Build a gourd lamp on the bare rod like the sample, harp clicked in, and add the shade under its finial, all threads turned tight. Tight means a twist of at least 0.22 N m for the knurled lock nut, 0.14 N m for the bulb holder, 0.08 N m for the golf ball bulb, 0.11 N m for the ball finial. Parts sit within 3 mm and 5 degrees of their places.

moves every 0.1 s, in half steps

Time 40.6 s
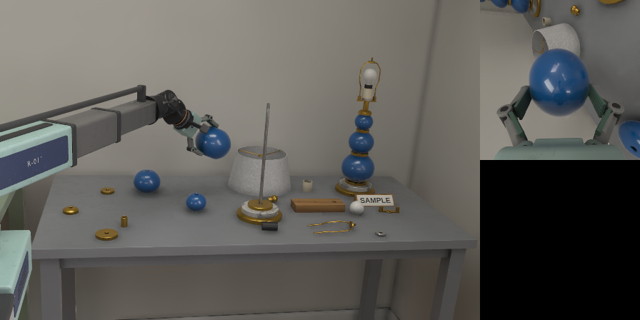C517 R485616708558558557459581459093e443583652

R547370447510506486500
R549370447510508486500
R549370447512508486500
R551370447512508484500
R553372445512508482500
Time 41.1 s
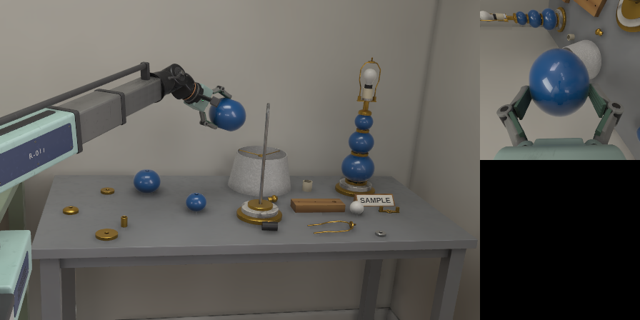C517 R496590698566548558465587467093e448565642

R559376445514510480500
R565378443514510480500
R575388440517512478500
R586402434517512476500
R594432430517512474500
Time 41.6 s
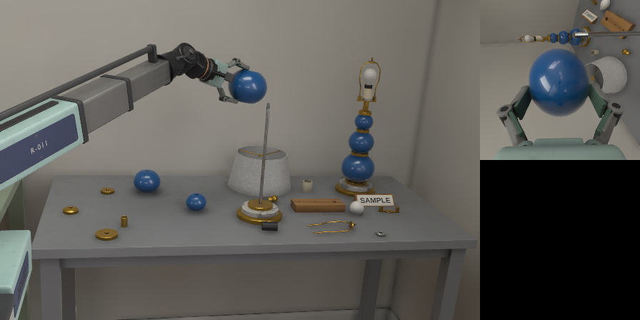C517 R510566686575533557475594478093e455553632

R596462428517512476500
R575492444512510480500
R547510463508508486500
R522512483
R508508492502502496500
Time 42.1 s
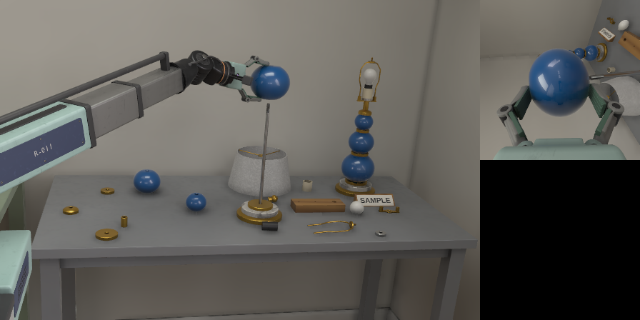C517 R524563676582519554486598487093e464557625

hold
hold
hold
R498506500
R498516500500500500500
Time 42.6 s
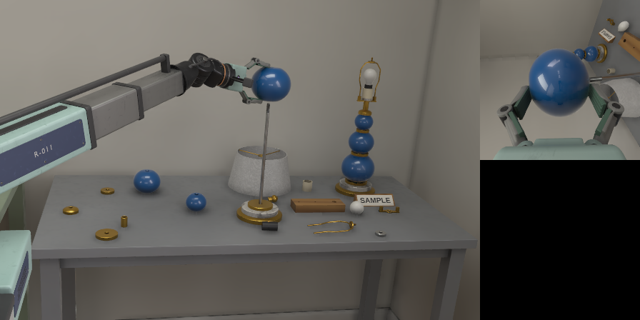C517 R524565676582519553486598487093e464558624

R498524500
R498528500
R498542500
R500564498
R500586500
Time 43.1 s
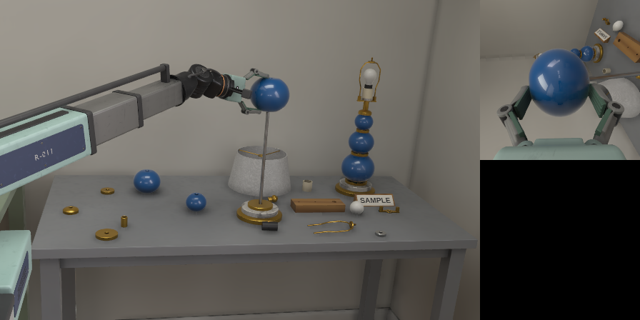C517 R524574676582519554485598487093e464564624

R500602498
R500612498
R500616500
R502618500
R500618500
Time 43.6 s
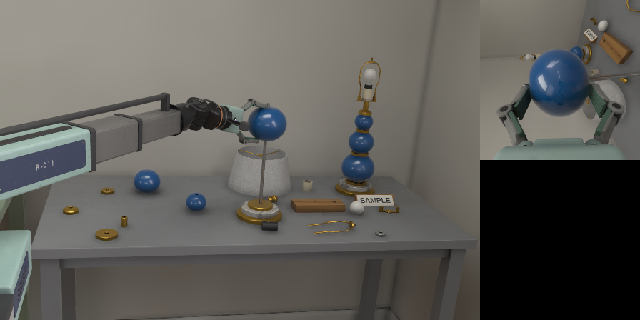C517 R524597676582519554486598488093e464584624

R500618500
R500618500
R500618500
R500618500
R500618500
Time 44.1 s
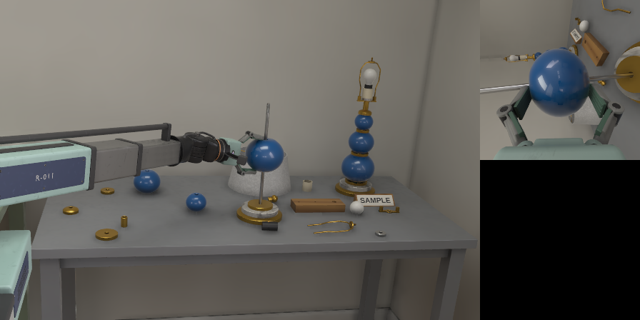C517 R524621676582519553486598487093e464605624

R500616500
R500610500
R500598500
R500576500
R500552500
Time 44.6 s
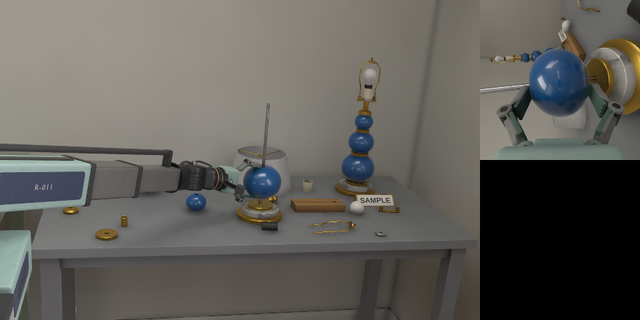C517 R524641676582519553486598487093e464624625

R500530500
hold
hold
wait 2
R500498500500500500510
hold
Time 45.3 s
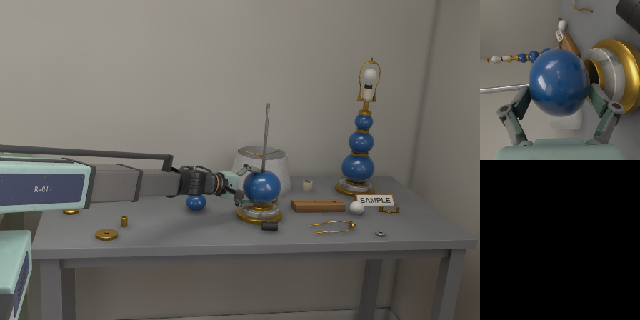C517 R524644676582519553485598487093e464627625

R496498498
R490496494
R482494488
R478492485
R474492483
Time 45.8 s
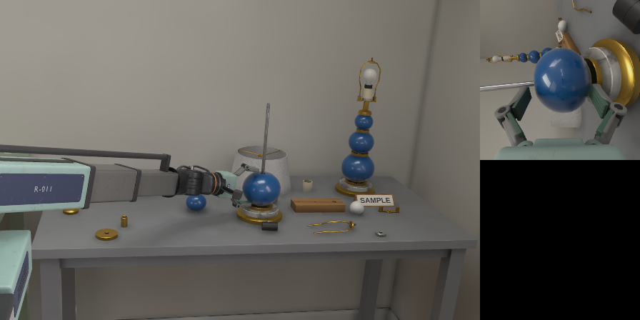C517 R522644675582519553485598487096e462627623

R472494483
R472494481
R470494481
R468494479504502504500
R465496477510506512500
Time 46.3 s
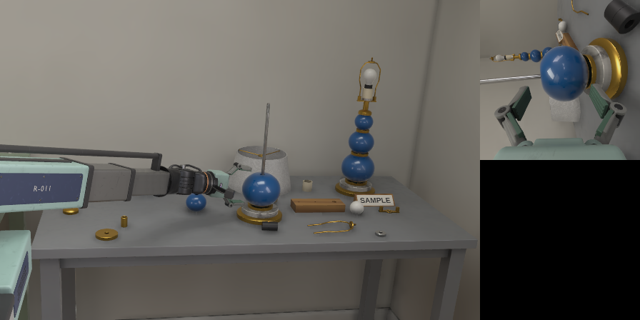C517 R516642671582519553485598488096e457625620

R455496467523516527500
R441498453539526543500
R427502440553536559497
R418506428560544571500
R414510424562548577493
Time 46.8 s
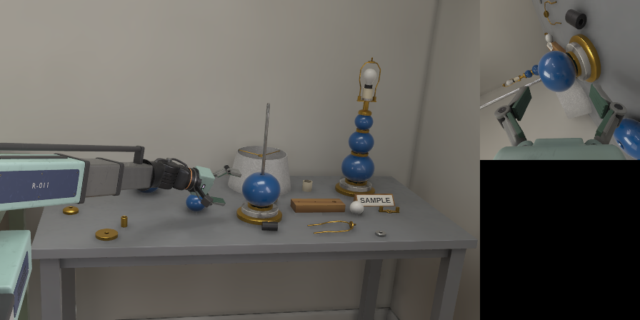C517 R504642661584532545456588519094e446619614

R412512422560550581500
R412512424558554583497
R412512426556554585500
R412514430552556587497
R412514430548556589500
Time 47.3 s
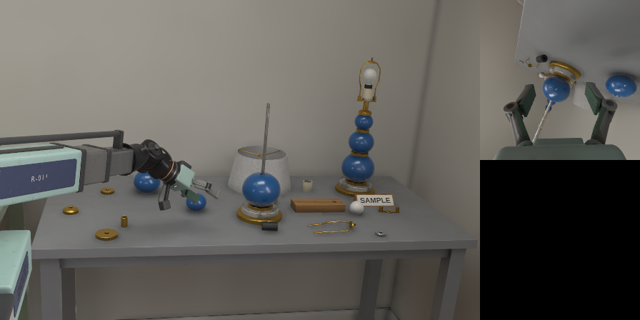C517 R487644645570562535435536567083e436606603

R412514432544558591500
R412516434542558593500
R411516438538558595497
R409516440534556595500
R407516444530556597500
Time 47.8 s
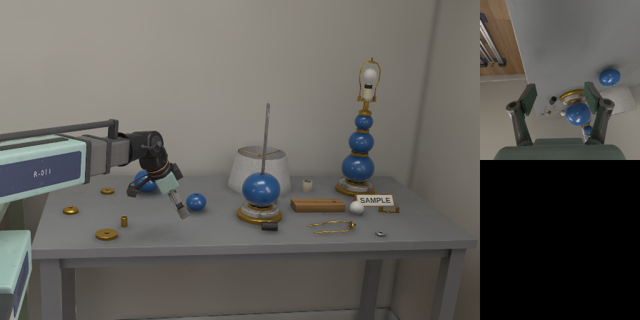C517 R469648631534587534465478591080e437596590

R407518446524554601500
R405520452520552602500
R405522456516550604500
R403524460512546606500
R403526466508542608500
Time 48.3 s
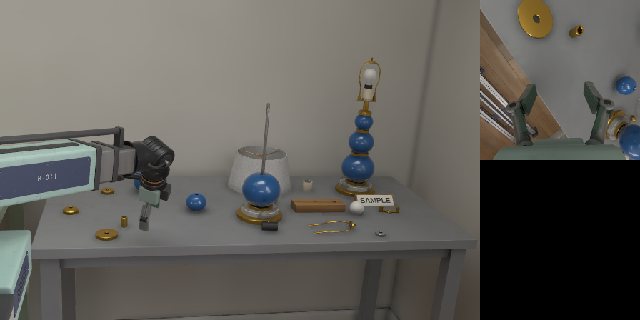C517 R449652621484589543524461589080e444599577

R405530476504538608500
R408532486500532604500
R422530496498524592500
R442528505498516574500
R464520509499510552500
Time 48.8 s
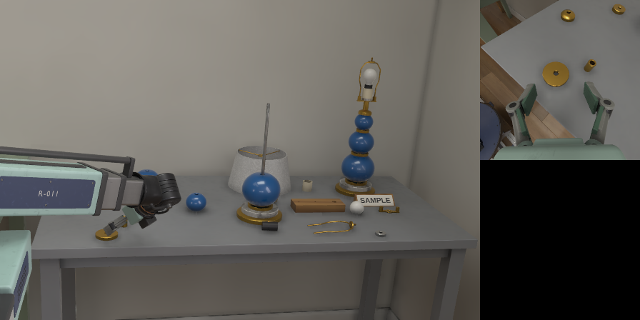C517 R431658618441562552560492579080e449616570

R482514508
R492506504
hold
hold
hold
R490510508
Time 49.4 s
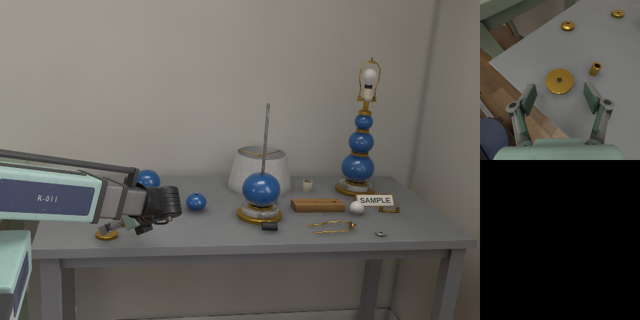C517 R429659619435554553563500578080e451621571

R478518515
R467526525
R465530527
R469528525
R476522519
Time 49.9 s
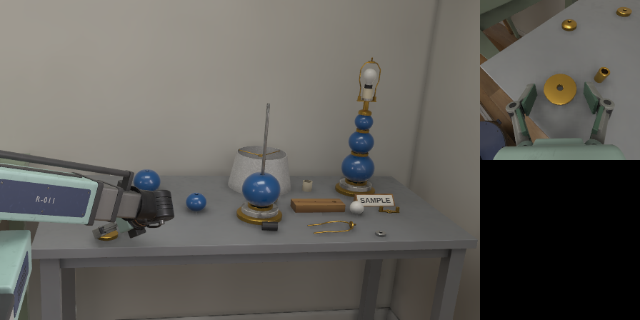C517 R423664623435554553562500578080e446625575

R486512512
hold
hold
hold
R500500500500500500460
R500500500500500500460
